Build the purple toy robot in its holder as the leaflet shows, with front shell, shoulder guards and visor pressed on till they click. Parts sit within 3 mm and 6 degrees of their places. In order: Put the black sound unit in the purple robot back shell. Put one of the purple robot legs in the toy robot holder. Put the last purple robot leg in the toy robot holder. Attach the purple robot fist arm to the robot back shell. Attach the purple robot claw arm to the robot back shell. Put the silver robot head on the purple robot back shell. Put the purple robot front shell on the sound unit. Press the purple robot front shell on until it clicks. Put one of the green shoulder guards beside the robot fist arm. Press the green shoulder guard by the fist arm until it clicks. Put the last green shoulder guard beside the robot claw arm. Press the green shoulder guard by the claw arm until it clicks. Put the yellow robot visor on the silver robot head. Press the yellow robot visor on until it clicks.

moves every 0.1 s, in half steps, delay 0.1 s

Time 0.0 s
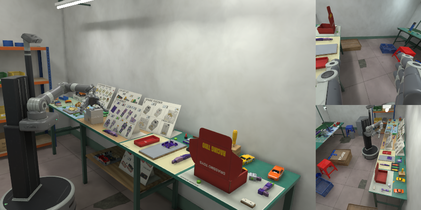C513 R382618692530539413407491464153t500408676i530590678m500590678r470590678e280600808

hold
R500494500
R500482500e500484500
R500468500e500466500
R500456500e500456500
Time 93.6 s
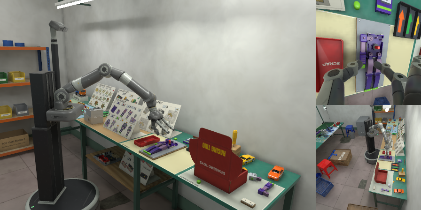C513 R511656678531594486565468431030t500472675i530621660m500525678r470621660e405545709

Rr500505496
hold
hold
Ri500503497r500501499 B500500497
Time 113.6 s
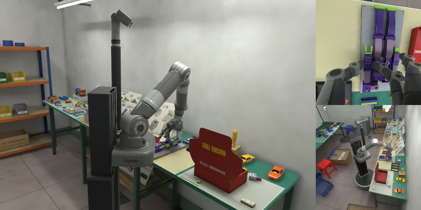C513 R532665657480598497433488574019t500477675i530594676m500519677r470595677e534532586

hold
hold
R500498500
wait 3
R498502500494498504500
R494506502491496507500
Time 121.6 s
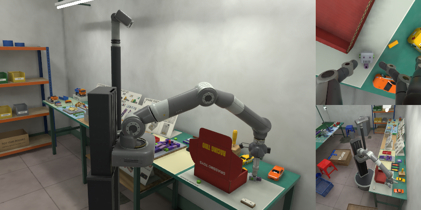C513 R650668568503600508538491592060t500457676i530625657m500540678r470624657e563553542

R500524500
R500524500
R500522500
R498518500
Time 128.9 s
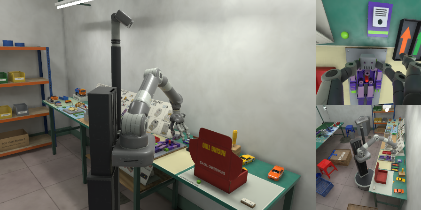C513 R544664688506600494567492426038t500467675i530594676m500528677r470595676e497543619

hold
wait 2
R498502496
R496506494500502502500
R496510496
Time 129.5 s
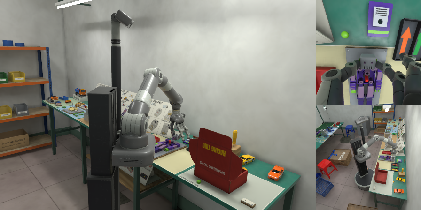C513 R543664687506600494567492426038t500467675i530594676m500528677r470595676e497543619

R498514498
R500516500
R500516500
R500516500
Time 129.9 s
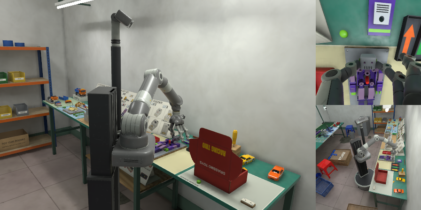C513 R543667687505600494567492426038t500467675i530594676m500528677r470595676e497544620

R500516500
R500516500
R500514498
R500510498
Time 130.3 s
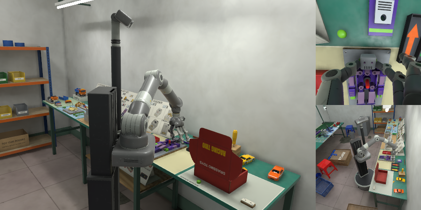C513 R543671687505600494567492426038t500467675i530594676m500528677r470595676e498546621

R500508500
hold
hold
hold
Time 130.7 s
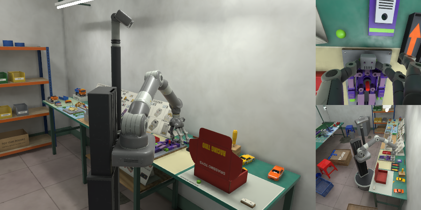C513 R543672687505600494567492426038t500467675i530594676m500528677r470595676e498547622

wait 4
Rt500509498m500487497
Rt500499500m500499500
Rt500498500m500501500
Rt500497500m500502500
Rt500497500m500503500
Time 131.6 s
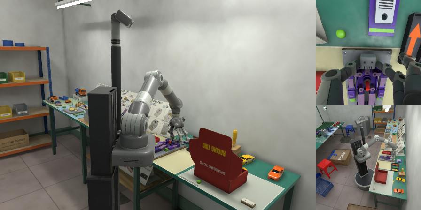C513 R543672687505600494567492426042t500465676i530594676m500530678r470595676e498547621

Rt500495500i500509496m500506500r500508496
Rt500496500i500519490r500517491
Rt500498500i500518490r500517490
Ri500516490r500516489
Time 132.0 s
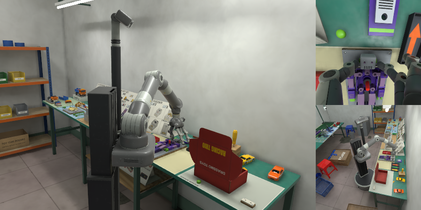C513 R543672687505600494567492426052t500461676i530606670m500536678r470606671e498547621

Ri500513491r500513490
R500498500i500511492r500511491
R500494500r500507494
R500484498i500503497r500504497
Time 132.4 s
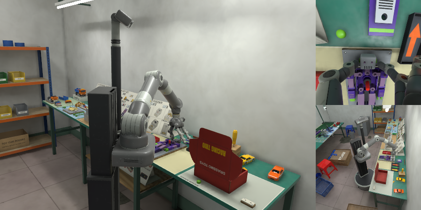C513 R543672687505600494567492426052t500461676i530623659m500536678r470621659e498547621

R500474498r500502498
R500468500i500502498
R500472500i500504497
R500482500r500504496
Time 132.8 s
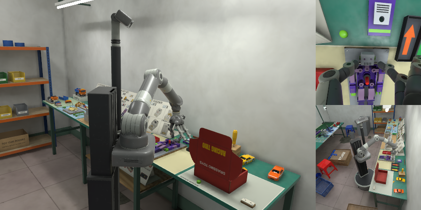C513 R543667687505600495567493426052t500461676i530622660m500537678r470621660e497544620

Ri500502498r500505496
R500498500
Rr500504496
Rr500501499
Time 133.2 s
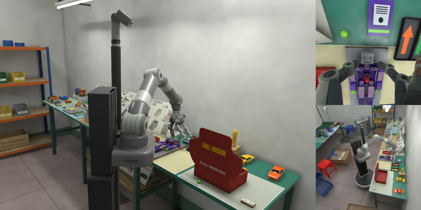C513 R543665687505600494567492426052t500461676i530625657m500537678r470624658e497543619

hold
hold
R508490503502500498500t500498500m500502500
R518482507504500496500
R543482519506498496500
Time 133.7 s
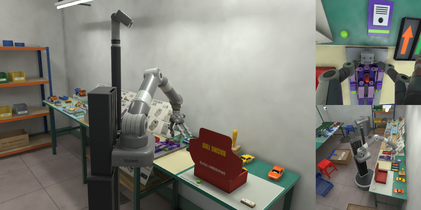C513 R543664687506600495567492426053t500461676i530625657m500537678r470625657e497543619

R570490533510498495500
R585500542513500493500
R589504542513498493500
R583508540513498493500
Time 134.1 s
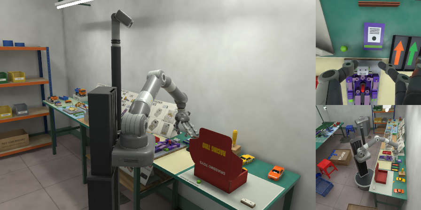C513 R557662694510600501567495426056t500459676i530625657m500538678r470625657e503547620

R574514533510500495500
R547518521508500495500
R521518512508498497500
R506510504
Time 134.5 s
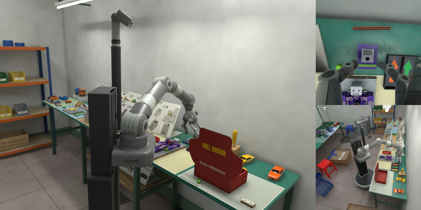C513 R573665701513599508568497426056t500459676i530625657m500538678r470625657e511557622

R504504500502500498500
R500500500
hold
hold
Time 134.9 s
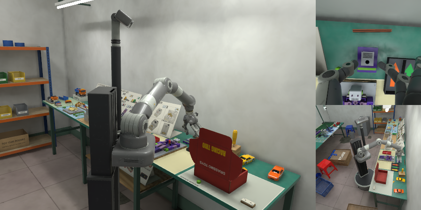C513 R573667702514598510568498427056t500459676i530625657m500538678r470625657e512557622

hold
R500508500500502500500
R500516500
R500522500
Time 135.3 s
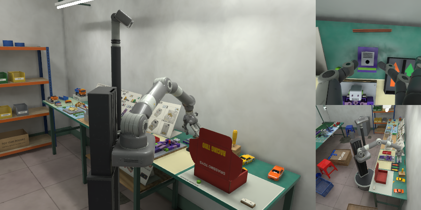C513 R573667702514598510567498426056t500459676i530625657m500538678r470625657e512557622

R500524498
R500524498
R500524500
R500520500
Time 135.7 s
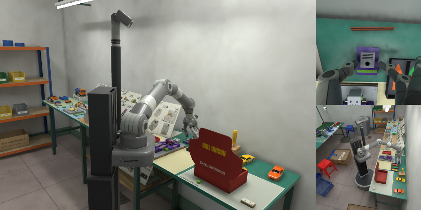C513 R573672702514598510567498426056t500459676i530625657m500538678r470625657e512560623

R498514498
hold
R498500500
hold
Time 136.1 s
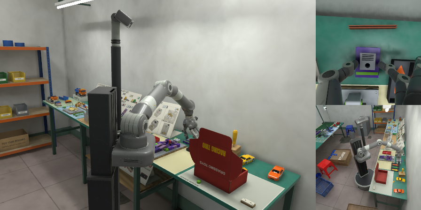C513 R573675702514598510567498426056t500459676i530625657m500538678r470625657e513562623

R500500500
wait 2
Rt500505500m500495500
hold
Rm500495500
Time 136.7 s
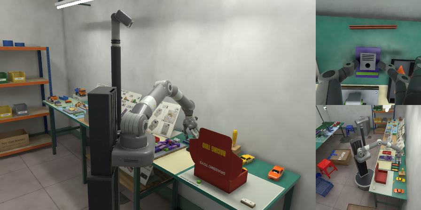C513 R573675702514598510567498426052t500461676i530625657m500536678r470625657e512562623

Rt500504500m500495500
Rt500504500m500495500
Rt500504500m500495500
Rt500500501m500499500
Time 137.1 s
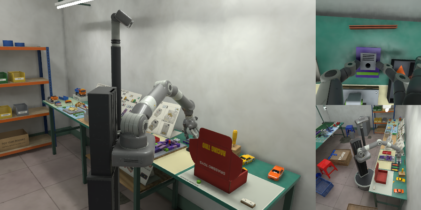C513 R573675702514598510567498426043t500465676i530625657m500531678r470625657e512562623

Rt500504499i500498502m500493498r500498502
Rt500508498i500493506m500486496r500494505
Rt500512496m500482494r500493506
R500494500i500492506m500483495r500493506
R500486500t500513497i500492506m500482495r500492506
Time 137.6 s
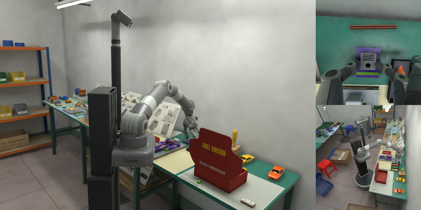C513 R573675702514598510567498426041t500465676i530619662m500529678r470619662e512562623

R500468500i500492506r500492506
R500448498t500513497i500492505r500492506
R500432500i500492505m500483495r500492505
R500426500i500492505r500495503
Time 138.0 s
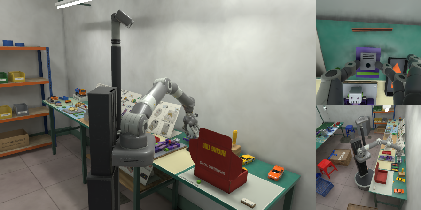C513 R573667702514598510567498426040t500465676i530609669m500529678r470610669e512558622

R500426500i500492505r500498501
R500426500i500492504r500496502
R500432500
R500446500
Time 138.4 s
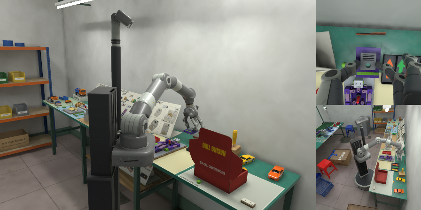C513 R573650702514598511567498426040t500465676i530599674m500529678r470604672e510550619

R500466500i500496502r500496502
R500484500
Ri500497501r500496502
R500500498
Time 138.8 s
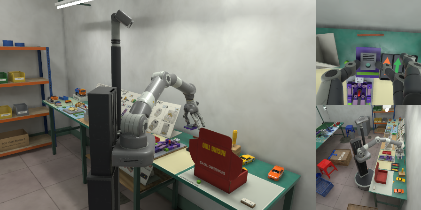C513 R573644702514598510567498426040t500465676i530595676m500529678r470600674e509547618

Rr500497501
hold
Rr500497501
B496500501
B485500500
B469500500
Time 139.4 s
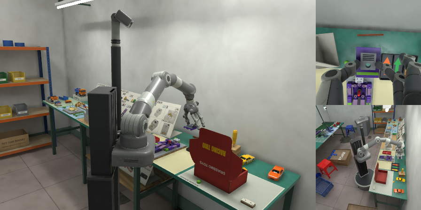C513 R573644702514598510567498426040t500466676i530594676m500529678r470596676e508547618

B456500500
B449500500
B448500500
B452500500
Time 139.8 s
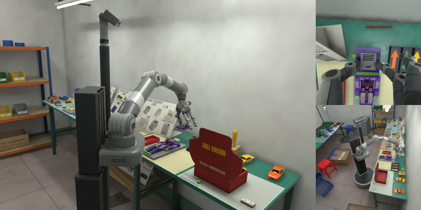C513 R555644703514598510567498426040t500466676i530594676m500529678r470595676e491547618

B462500500
B476500500
hold
hold
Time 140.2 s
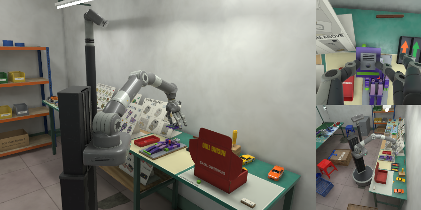C513 R538644703515598510567498426040t500466676i530594676m500529678r470595676e474547618

hold
hold
hold
hold
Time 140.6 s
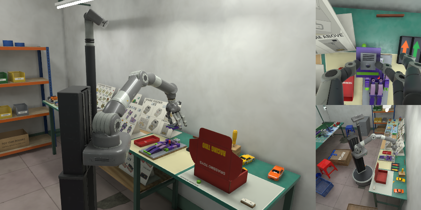C513 R538644703514598510567498426040t500466676i530594676m500529678r470595676e474547618

hold
hold
R498492494
R495488484
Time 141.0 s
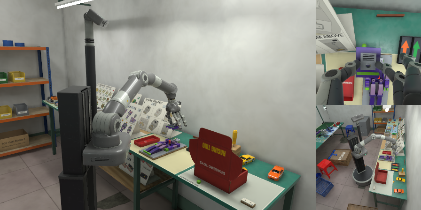C513 R538644703514598510567498426040t500466676i530594676m500529678r470595676e474547618

R487498461
R480512438
R476526422
R474532416
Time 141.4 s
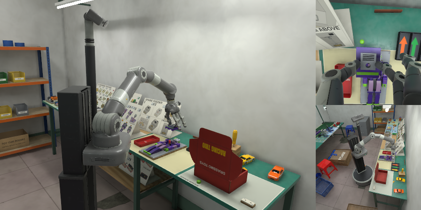C513 R536645695514598510567498426040t500466676i530594676m500529678r470595676e471539614

R476538422
R479538434
R487532457
R495524480
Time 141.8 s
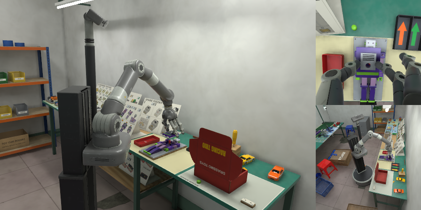C513 R530653678514598511567498426040t500466676i530594676m500529678r470595676e468530607

R498514494
hold
hold
hold
